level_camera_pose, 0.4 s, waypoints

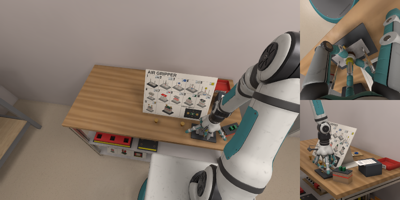R 335 824 345, 0 100 0, 21 0 98, 27, tips 0 -21 132, 109 -36 132, 12 17 132, -13 17 132, -109 -35 133. Base. Camera 867, 0 82 57, 100 0 0
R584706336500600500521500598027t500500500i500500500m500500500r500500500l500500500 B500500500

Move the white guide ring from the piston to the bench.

R584700336500600500521500598012t500505497i490503507m497496498r503496498l509503507
